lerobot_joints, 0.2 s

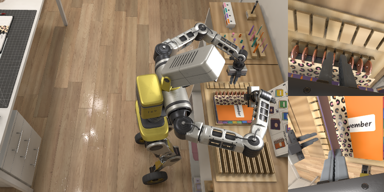R joints 100 34 -101 93 -70 56 64, 494 -35 1022, 10 49 -86, -14 -85 -50, 1. L joints 85 33 -101 73 -76 69 116, 523 149 893, -5 -25 -97, 98 -19 0, 12. Torso joints 437. Base. Camera -236 -669 2310, 11 50 -86, 98 -19 1
{"right_j1.pos": 99.5, "right_j2.pos": 33.6, "right_j3.pos": -101.0, "right_j4.pos": 92.9, "right_j5.pos": -70.1, "right_j6.pos": 56.0, "right_j7.pos": 63.8, "right_grip.pos": 1, "left_j1.pos": 84.9, "left_j2.pos": 33.1, "left_j3.pos": -100.6, "left_j4.pos": 73.3, "left_j5.pos": -76.5, "left_j6.pos": 69.3, "left_j7.pos": 115.7, "left_grip.pos": 11, "t1.pos": 437.0, "forward.pos": 0.0, "left.pos": 0.0, "turn_left.pos": 0.0}

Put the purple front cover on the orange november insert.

{"right_j1.pos": 98.1, "right_j2.pos": 32.4, "right_j3.pos": -101.9, "right_j4.pos": 92.9, "right_j5.pos": -71.7, "right_j6.pos": 54.2, "right_j7.pos": 65.4, "right_grip.pos": 0, "left_j1.pos": 85.0, "left_j2.pos": 33.1, "left_j3.pos": -100.6, "left_j4.pos": 73.5, "left_j5.pos": -76.5, "left_j6.pos": 69.2, "left_j7.pos": 115.9, "left_grip.pos": 11, "t1.pos": 437.1, "forward.pos": 0.0, "left.pos": 0.0, "turn_left.pos": 0.0}
